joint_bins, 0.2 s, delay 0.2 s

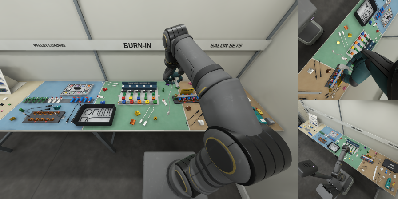R joints -23 -5 -7 85 -13 86 -65, 403 22 392, 11 -70 -71, 32 70 -64, 3, tips 15 26 91, 15 48 92, 6 37 53. Torso joints 548. Base. Head 0 48. Camera 15 157 699, 67 0 -74, 0 -100 0

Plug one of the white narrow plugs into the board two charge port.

128 127 128 129 128 128 128 0 128 128 128 128 128 128 128 128 128 128 127 127 128 128 128
